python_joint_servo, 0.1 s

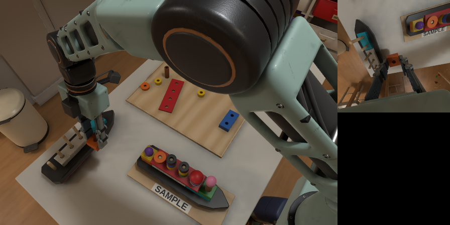R joints -17 43 -16 86 26 56 75, 578 114 183, -3 18 -98, -100 -9 2, 37. Torso joints 386. Base. Camera 218 230 767, 35 -42 -83, -79 -61 -2
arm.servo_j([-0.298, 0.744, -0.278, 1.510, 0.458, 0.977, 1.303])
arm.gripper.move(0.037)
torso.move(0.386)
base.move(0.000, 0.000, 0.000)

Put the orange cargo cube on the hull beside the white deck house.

arm.servo_j([-0.335, 0.849, -0.272, 1.323, 0.467, 1.031, 1.404])
arm.gripper.move(0.024)
